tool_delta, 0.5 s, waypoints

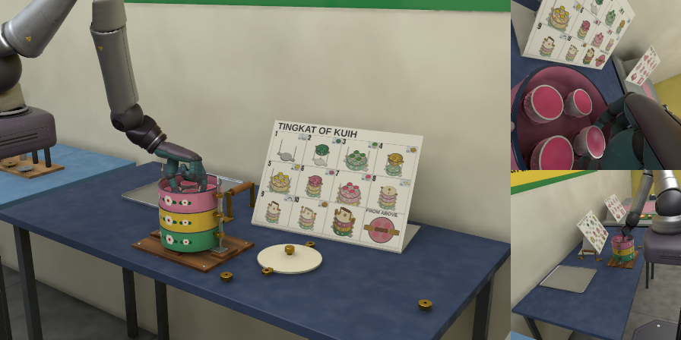R -160 499 1415, 17 95 -25, 98 -13 16, 23, tips 15 21 124, 15 72 125, 6 45 63, -10 43 56, -22 42 51. Base. Camera 659, 0 30 95, 100 1 0

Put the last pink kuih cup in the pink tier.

R502499505500500500485t501509499i501492499m500500500r500500500l500500500 B500500500
